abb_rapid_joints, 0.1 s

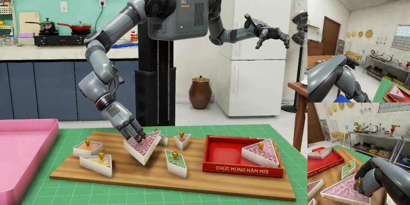R joints -20 54 22 79 98 -49 -10, 416 -611 97, 23 51 -83, 91 -41 1, 7, tips 16 34 123, 25 59 125, 6 57 124, -13 40 59. L joints -24 45 8 134 -117 31 -140, 455 154 325, 37 -75 -55, -93 -26 -27, 96, tips 17 13 122, 29 -106 123, 6 -107 125, -18 -107 121. Torso joints 759. Base. Camera 1197 -1322 512, -68 68 -28, 71 71 -1
T_ROB_R: MoveAbsJ [-20.5,53.6,22.0,79.3,97.8,-49.3,-9.8], vmax, fine, tool0;
T_ROB_R: g_MoveTo 7.2;
T_ROB_R: Set_thumb [16.3,34.0,123.0];
T_ROB_R: Set_index [24.6,58.8,124.6];
T_ROB_R: Set_middle [5.6,56.7,124.3];
T_ROB_R: Set_ring [-13.3,40.4,58.9];
T_ROB_L: MoveAbsJ [-23.9,44.7,8.4,134.5,-117.0,31.0,-140.2], vmax, fine, tool0;
T_ROB_L: g_MoveTo 96.0;
T_ROB_L: Set_thumb [16.8,12.6,122.0];
T_ROB_L: Set_index [29.1,-106.0,123.5];
T_ROB_L: Set_middle [5.6,-106.9,124.6];
T_ROB_L: Set_ring [-18.0,-107.0,121.0];
Set_torso [758.6];
Set_base [0.0,0.0,0.0];

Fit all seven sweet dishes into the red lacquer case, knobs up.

T_ROB_R: MoveAbsJ [-23.9,56.6,22.7,86.8,95.0,-46.6,0.5], vmax, fine, tool0;
T_ROB_R: g_MoveTo 0.0;
T_ROB_R: Set_thumb [21.3,66.1,108.0];
T_ROB_R: Set_index [22.5,39.7,116.6];
T_ROB_R: Set_middle [5.6,40.9,115.9];
T_ROB_R: Set_ring [-13.2,40.9,57.6];
T_ROB_L: MoveAbsJ [-23.7,44.7,8.4,134.4,-117.0,31.1,-140.1], vmax, fine, tool0;
